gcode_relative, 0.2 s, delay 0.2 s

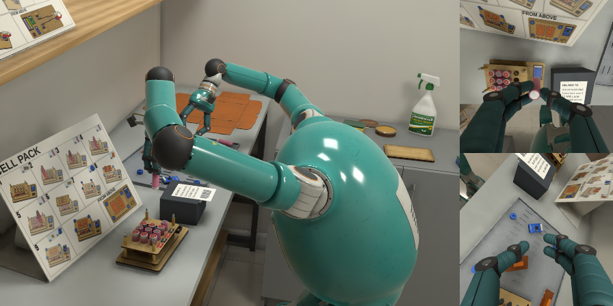R 467 -227 147, 19 60 -78, 77 40 50, 22, tips 0 -20 145, 12 19 146, -12 19 147. L 462 128 191, 1 7 -100, -8 -99 -7, 8, tips 0 13 145, 12 -12 146, -12 -12 146. Base. Camera 28 1426 858, 16 -90 -41, -98 -21 6

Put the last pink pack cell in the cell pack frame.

T1 G91 G1 X-7.7 Y-34.5 Z-1.1 A-12.4 B1.3 C11.5 S21.5
T2 G91 G1 X-7.8 Y23.5 Z-6.3 A0.0 B0.0 C0.0 S0.0
